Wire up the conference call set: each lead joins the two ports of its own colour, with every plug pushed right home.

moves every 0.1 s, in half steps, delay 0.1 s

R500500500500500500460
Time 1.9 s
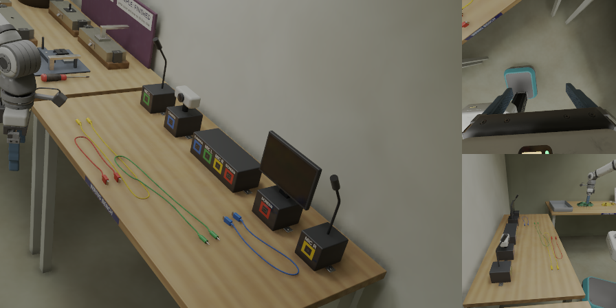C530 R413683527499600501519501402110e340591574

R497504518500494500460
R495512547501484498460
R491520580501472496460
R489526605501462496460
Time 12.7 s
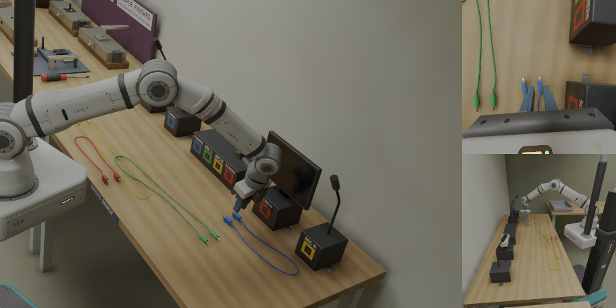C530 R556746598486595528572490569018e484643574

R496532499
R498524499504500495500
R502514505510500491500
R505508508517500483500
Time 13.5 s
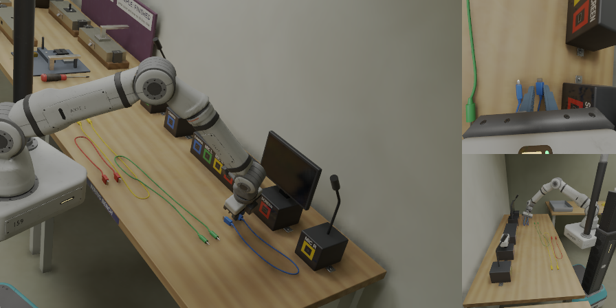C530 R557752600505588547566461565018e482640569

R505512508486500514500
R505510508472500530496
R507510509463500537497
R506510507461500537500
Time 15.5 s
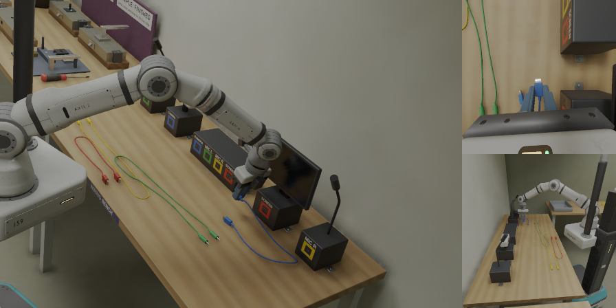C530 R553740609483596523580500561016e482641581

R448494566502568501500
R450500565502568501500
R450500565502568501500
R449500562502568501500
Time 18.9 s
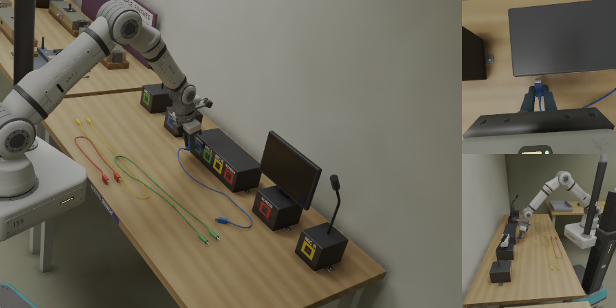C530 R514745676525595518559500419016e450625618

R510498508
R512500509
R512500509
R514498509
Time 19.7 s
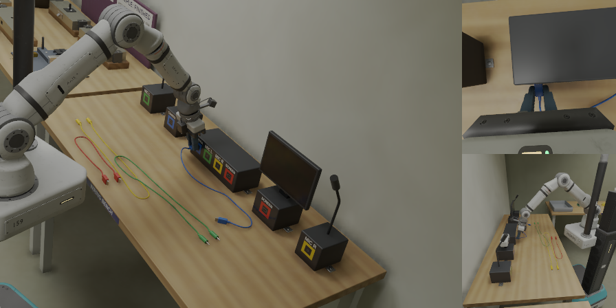C530 R517745678523596517559500419016e452628619

hold
hold
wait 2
R506500507
R498500499
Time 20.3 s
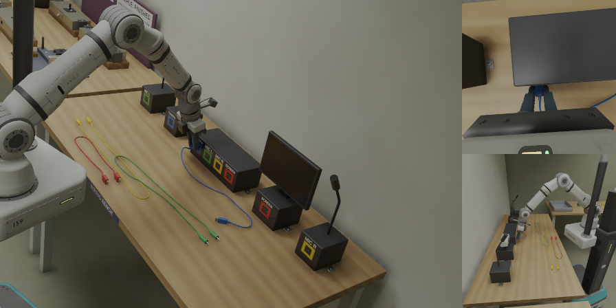C530 R517745678523596516559500419016e452628620

R496500499
hold
hold
R496498499500500500511
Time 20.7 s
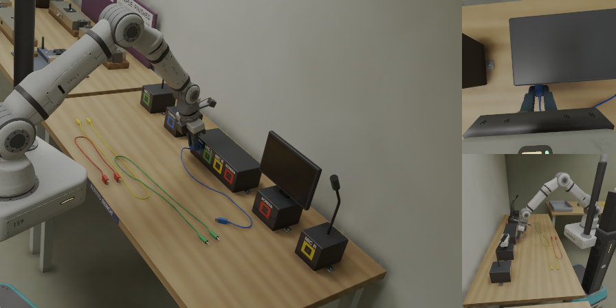C530 R517745678525595518559500419016e452627619

hold
hold
hold
hold
hold
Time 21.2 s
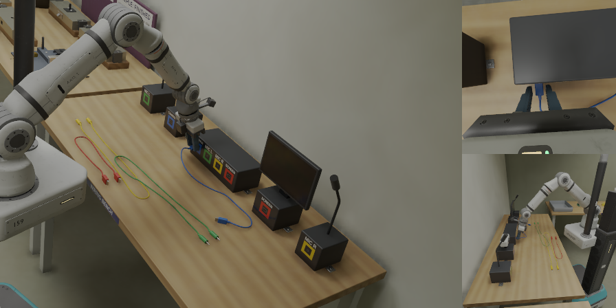C530 R517745678525595518559500419027e451627619

R488472491
R481446478500496500491
R485440456500478500500
R501456434500458500500
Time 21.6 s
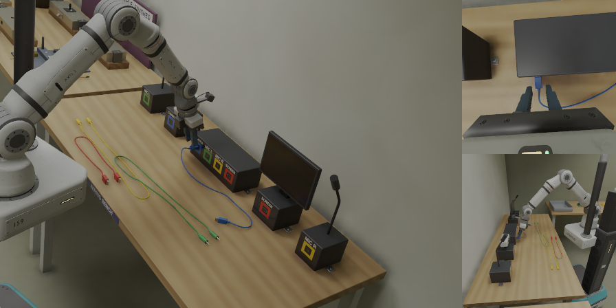C530 R514737675525595519561500421027e449622616

R520480424500444500500
R529498423500438500500
R533510423497432501500
R537514418497428501500
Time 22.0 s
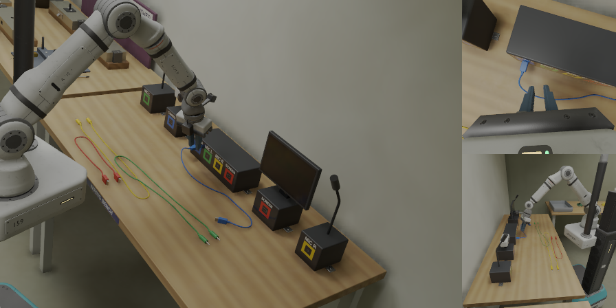C530 R518734659515595527587500452018e451616605

R537512412498426499500
R536512411499424497500
R536512411498424499500
R537512412498426499500
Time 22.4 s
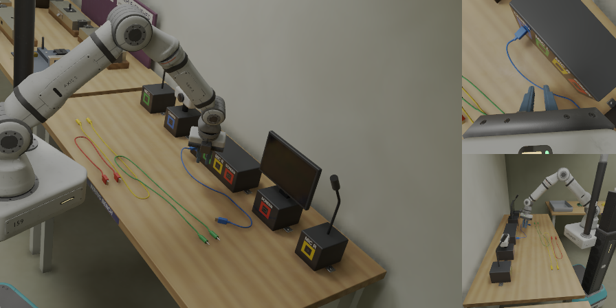C530 R526737641499595531600500503018e460619595

R538512410498426499500
R536512409498426499500
R537512407498426499500
R537512407498426499500
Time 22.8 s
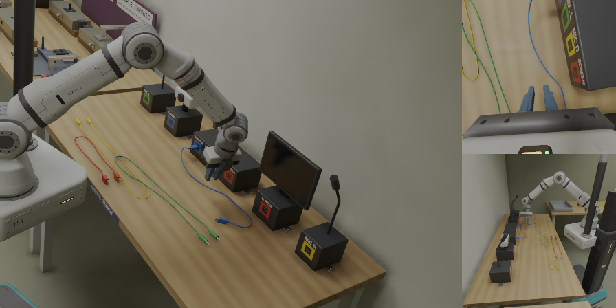C530 R533739622484595525584500554018e470626587

R537512407498426499500
R539512408498426499500
R536510415498434499500
R530508430500444500500
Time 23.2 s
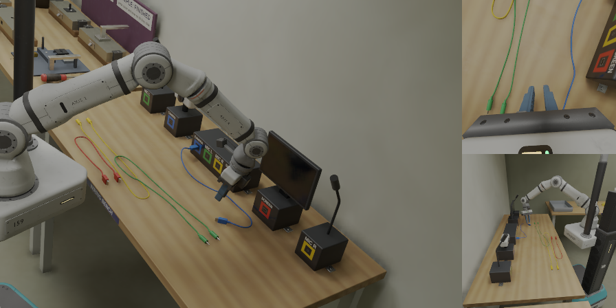C530 R541742602473595513544500590018e478635581

R521506450501460498500
R514504469499476497500
R506502485498488499500
hold
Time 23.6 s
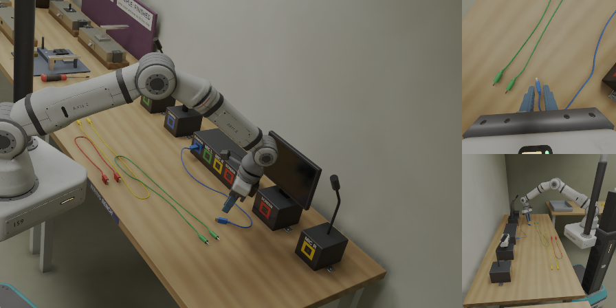C530 R545743592471596506520500598018e482640577

hold
hold
hold
R500516506489500502500
R500530511480498503500
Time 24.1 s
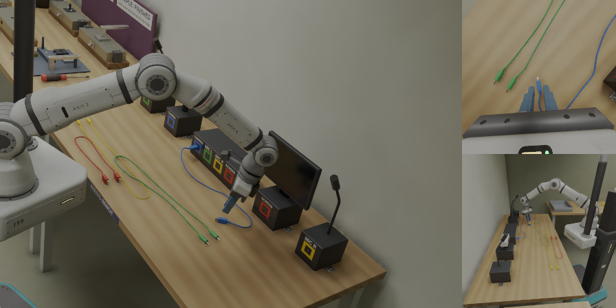C530 R546743592471596505519501598018e482640578

R499536515475498504500
R498530510480498503500
R499526504487498501500
R499520502493500502500
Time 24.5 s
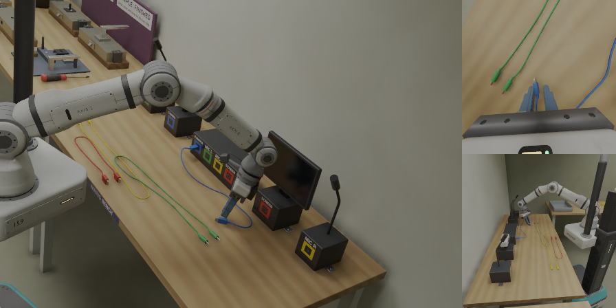C530 R545750594468594489517517597018e484647584

R500512496486500503500
R500508489477500504500
R499510487471500504500
R499510487473500505500
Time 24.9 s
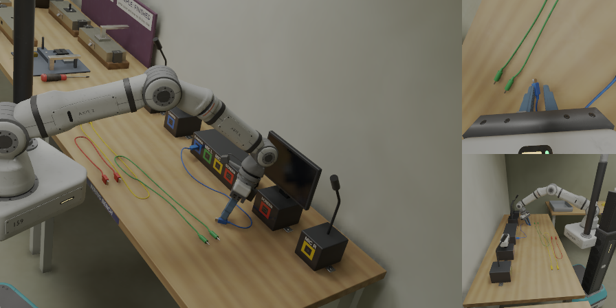C530 R545751593466591478517529594018e486652587

R499512487484500503500
R499514487497500501500
R498514489520500497500
R498512493543500495496
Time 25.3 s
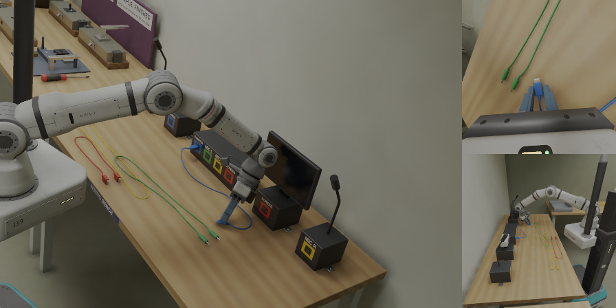C530 R545753590465589470516538591019e487656589

R499510491555500491500
R499510491553500490496
R500508494534500494500
R499508497513500499492
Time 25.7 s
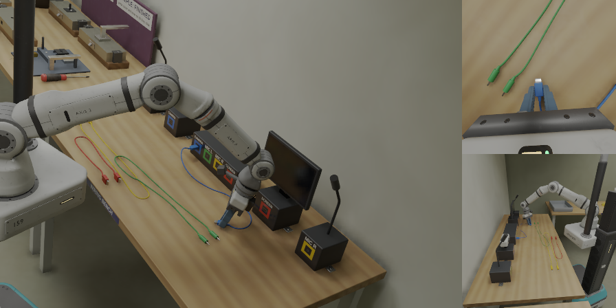C530 R545755589471596503517502598017e485647578

R500508500503500499492
R500508500500500500492
hold
hold
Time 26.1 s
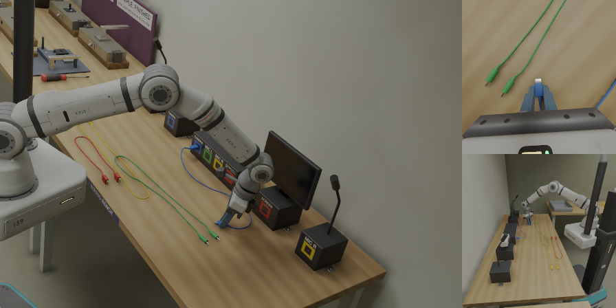C530 R545755589470595505517500599016e485646576

hold
hold
R495480507
R490450515
R482422530501508498500
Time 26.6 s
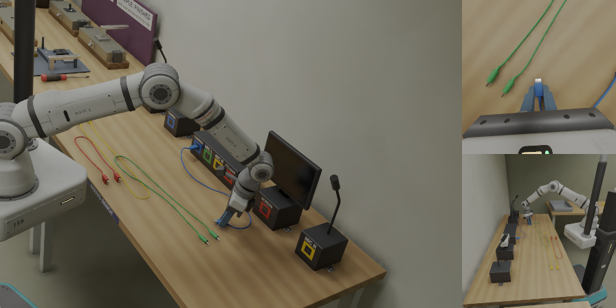C530 R544753590471595505517500599016e485646577

R474420546500518500500
R463442571499538502500
R450470592499556502500
R444488603502566501500
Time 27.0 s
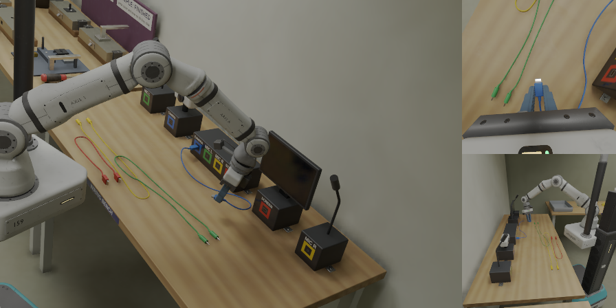C530 R538739602473596510536500593016e478634580

R446496604503570499500
R449500603502572501500
R448500604502572501500
R446500604502570501500
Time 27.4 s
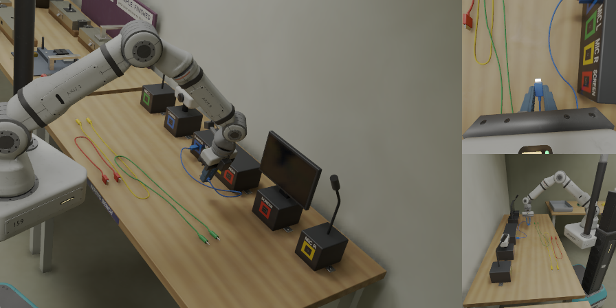C530 R527738624481596523578500563016e469625587

R447500602502570501500
R449500601502570501500
R449500601502572501500
R448500600500572500500
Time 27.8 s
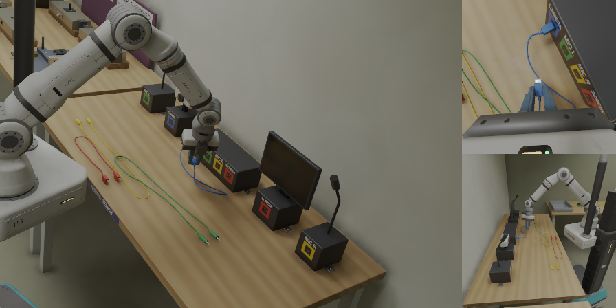C530 R516738645495596529599500517016e459619596

R448498600500570500500
R450500594502568501500
R453500591502566501500
R454500588502564501500
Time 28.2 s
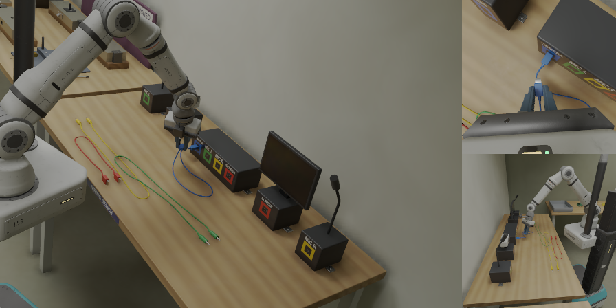C530 R506739666510596528594500467016e449616607

R454500583502562501500
R459498576502558501500
R462500567502550501500
R471500553502540501500
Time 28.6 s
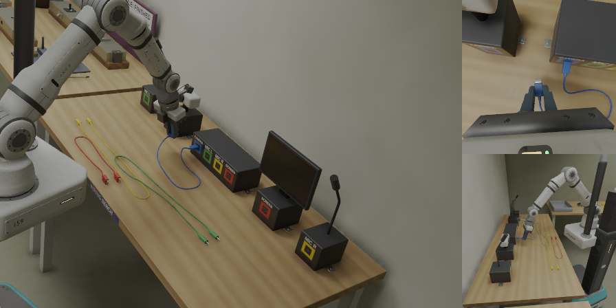C530 R497738683521595521572499431016e441617618

R481500533502528501500
R489500517502516501500
R495500507
hold
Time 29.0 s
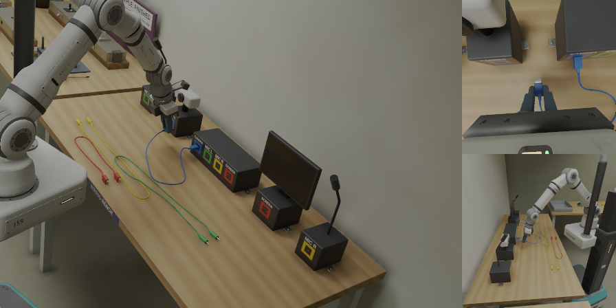C530 R493739690524595518559500419016e437620623

hold
hold
hold
R486504527
R468508556
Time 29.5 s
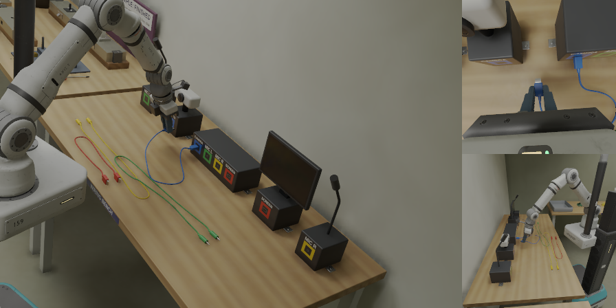C530 R493739690524595518559500419016e437620623

R459512576
R463516576
R480522570
R495528558
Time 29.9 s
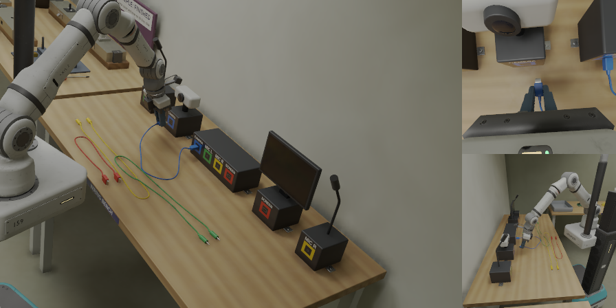C530 R485742705525595517559500419016e434625631

R509520540
R514506520
R511498506500502500500
R504498501
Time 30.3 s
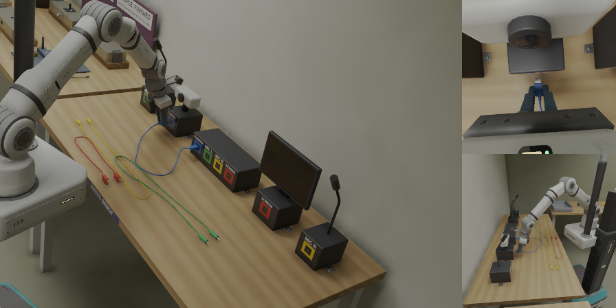C530 R487745713524595518559500419016e435633637

R500500500500500500500
R500500500
hold
hold
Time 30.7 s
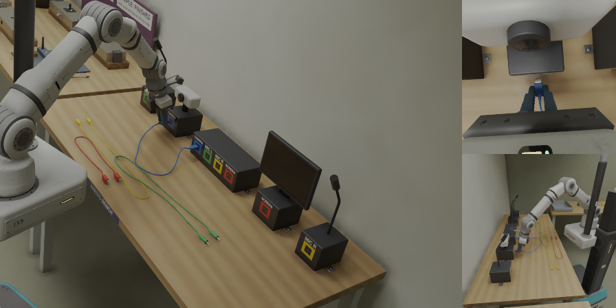C530 R487745713524595518558500419016e436633637

R505500504
R510500508
R512500509
R512500509
R514498509500500500500
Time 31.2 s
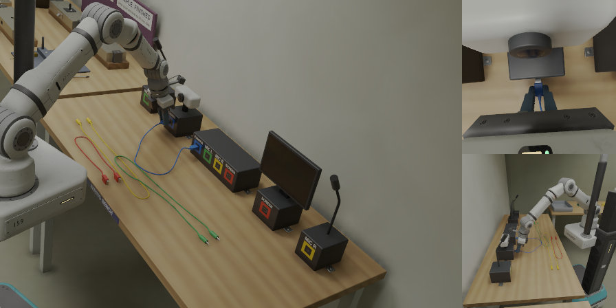C530 R489745714524595517558500419016e436635638

R515498510
R518498513
R520498514
hold
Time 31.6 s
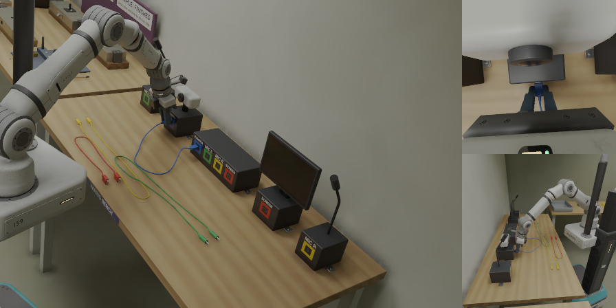C530 R490745715523596516558500419016e438637639

R514498509
hold
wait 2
R505498504
R498498499
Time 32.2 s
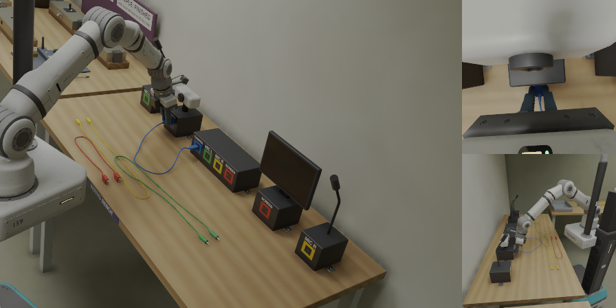C530 R491745715523596516558500419016e438637639

hold
R497498497
hold
hold
R497498497500500500511
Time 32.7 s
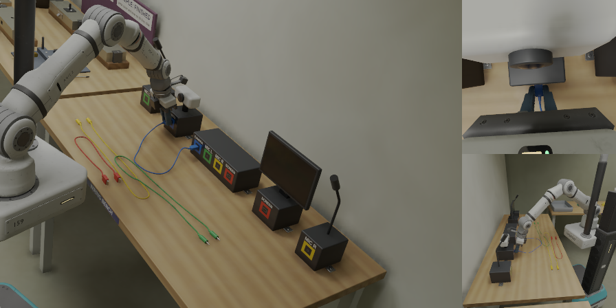C530 R491745715524595518558500419016e437636638

hold
hold
R498498499
hold
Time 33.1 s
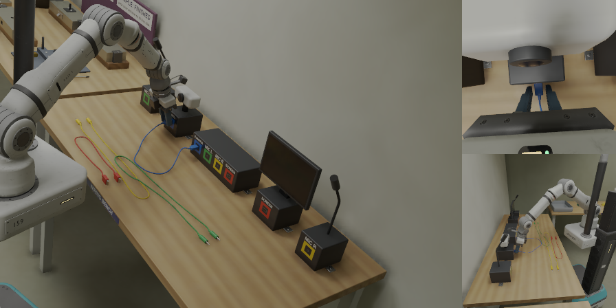C530 R490745715524595518558500419027e437636638

hold
hold
R490474492
R477450481499502502500
R467438458500512500500
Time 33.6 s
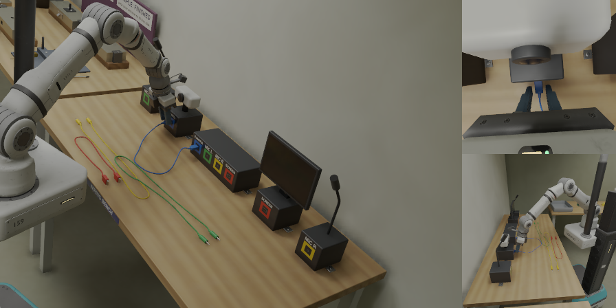C530 R489742714524595517558500419027e436634637

R461452434500526500495
R460478408500542500500
R459500388499554502500
R459514380499558502500
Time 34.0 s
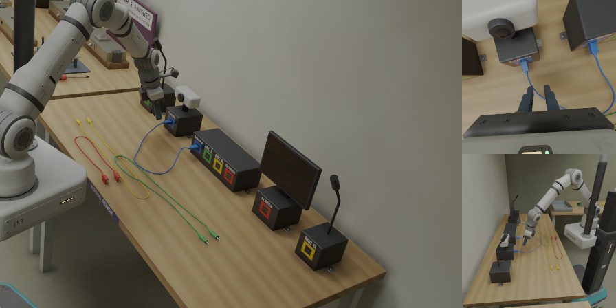C530 R481734698528595512538500408022e430621629

R458516379500560500500
R458516379500560500500
R458514379499560502500
R458514379499562502500
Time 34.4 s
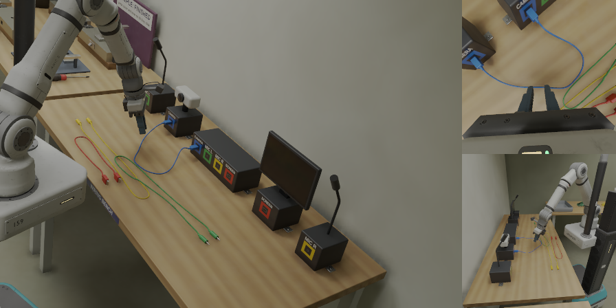C530 R471737673530595500496501400022e425611620

R456514379499562502500
R456516379497560501500
R455516381497560501500
R456514383499560502500
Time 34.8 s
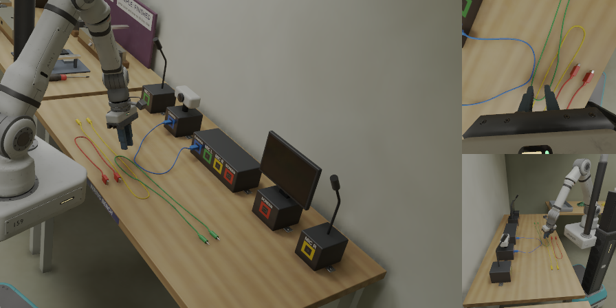C530 R462740648526596487454500411022e422605613

R457514386500558500500
R462512402500550500500
R470508425500538500500
R481506452499526502500
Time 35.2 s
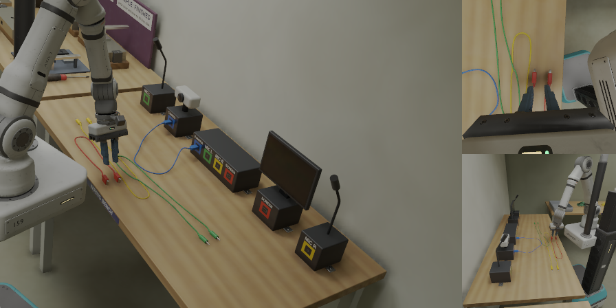C530 R453742626520596478424501435022e421602606

R489504472499516502500
R496502488
hold
hold
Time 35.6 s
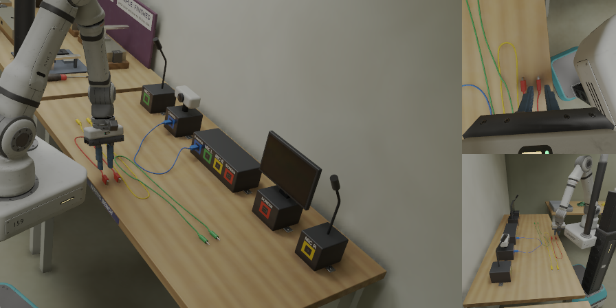C530 R451743620517596476418500443022e421601604

hold
hold
R504508501493500508500
R508518501487500517500
R513524500485500522500
